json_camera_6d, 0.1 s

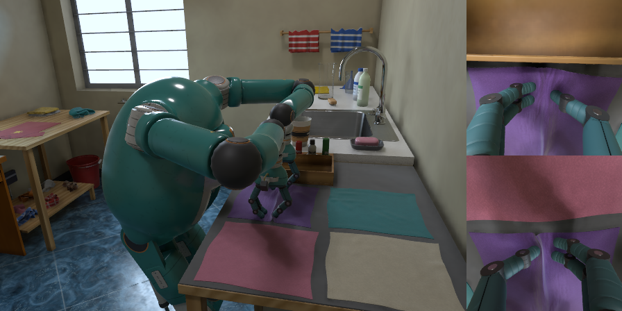R 104 161 1024, 3 94 35, -96 -7 26, 18, tips 0 -15 141, 12 22 144, -12 18 143. L 154 97 1191, 3 93 35, 96 7 -26, 22, tips 0 18 142, 12 -21 144, -12 -23 144. Base. Camera 524, -4 -94 -35
{"right": {"position": [0.104, 0.161, 1.024], "rotation": [-0.269, 0.345, -0.899, -0.963, -0.072, 0.260], "gripper": 0.018, "thumb": [0.000, -0.015, 0.141], "index": [0.012, 0.022, 0.144], "middle": [-0.012, 0.018, 0.143]}, "left": {"position": [0.154, 0.097, 1.191], "rotation": [0.270, -0.349, 0.897, 0.962, 0.070, -0.262], "gripper": 0.022, "thumb": [0.000, 0.018, 0.142], "index": [0.012, -0.021, 0.144], "middle": [-0.012, -0.023, 0.144]}, "base": [0.000, 0.000, 0.000]}

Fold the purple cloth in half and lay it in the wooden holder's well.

{"right": {"position": [0.105, 0.161, 1.024], "rotation": [-0.269, 0.345, -0.899, -0.963, -0.068, 0.262], "gripper": 0.019, "thumb": [0.000, -0.018, 0.143], "index": [0.012, 0.020, 0.145], "middle": [-0.012, 0.019, 0.145]}, "left": {"position": [0.155, 0.098, 1.191], "rotation": [0.270, -0.349, 0.898, 0.962, 0.068, -0.263], "gripper": 0.022, "thumb": [0.000, 0.019, 0.144], "index": [0.012, -0.019, 0.145], "middle": [-0.012, -0.020, 0.145]}, "base": [0.000, 0.000, 0.001]}
